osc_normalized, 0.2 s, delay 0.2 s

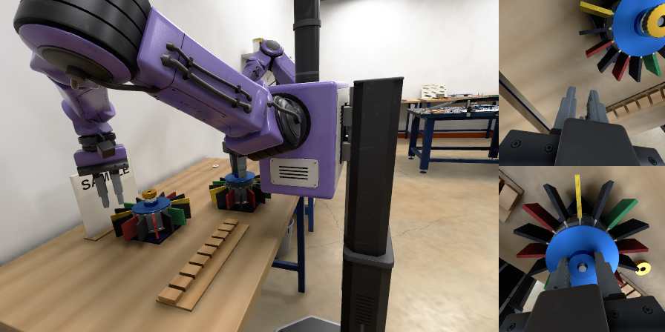R 298 -47 969, 0 0 -100, 84 -54 0, 37. L 430 331 1017, 0 0 -100, -60 -80 0, 19. Base. Camera -92 664 1231, 42 -86 -29, -90 -42 -7

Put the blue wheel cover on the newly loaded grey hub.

[0.002, 0.000, -0.030, 0.000, 0.000, 0.000, 0.43, 0.000, 0.000, 0.000, 0.000, 0.000, 0.000, 0.60, 0.000, 0.000, 0.000]
